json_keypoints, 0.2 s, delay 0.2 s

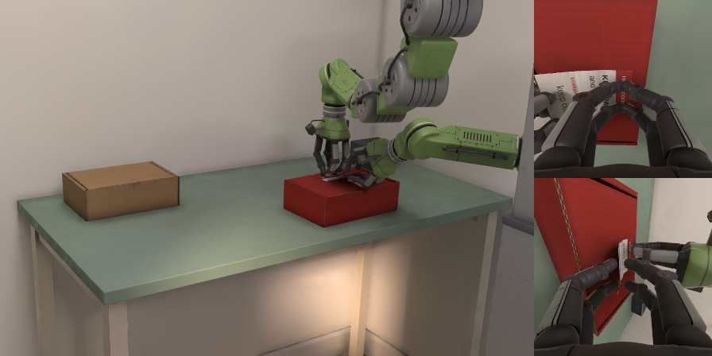R 500 7 118, 85 4 -53, 53 2 85, 8, tips 18 -15 146, 18 10 146, -18 9 146, -18 -15 147. L 592 13 95, 0 0 -100, 100 5 0, 0, tips 19 5 146, 18 -5 146, -18 -6 146, -18 4 146. Base. Camera -843 1159 634, 80 -53 -30, -54 -84 3
{"right": {"points": [398.3, 1.7, 181.8, 492.5, 6.6, 106.3, 507.5, 7.2, 130.5], "thumb": [18.3, -14.8, 146.2], "index": [18.4, 9.6, 146.4], "middle": [-18.4, 9.2, 146.0], "ring": [-18.4, -14.8, 147.3]}, "left": {"points": [592.1, 13.4, 214.7, 602.5, 14.0, 94.7, 582.5, 13.0, 94.7], "thumb": [18.5, 4.6, 145.9], "index": [18.4, -5.2, 146.3], "middle": [-18.4, -6.3, 146.0], "ring": [-18.4, 3.8, 145.9]}, "base": [0.0, 0.0, 0.000]}

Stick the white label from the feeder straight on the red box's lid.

{"right": {"points": [397.7, 1.5, 182.4, 487.3, 5.8, 99.6, 511.3, 6.9, 138.0], "thumb": [18.3, -20.7, 146.1], "index": [18.4, 20.7, 146.4], "middle": [-18.4, 20.3, 146.0], "ring": [-18.4, -21.0, 146.1]}, "left": {"points": [591.2, 14.7, 208.3, 600.9, 14.9, 88.3, 580.9, 14.0, 88.3], "thumb": [18.6, -11.6, 138.1], "index": [18.4, 20.3, 132.5], "middle": [-18.4, 17.8, 132.8], "ring": [-18.4, -19.5, 133.1]}, "base": [-0.1, 0.0, 0.000]}
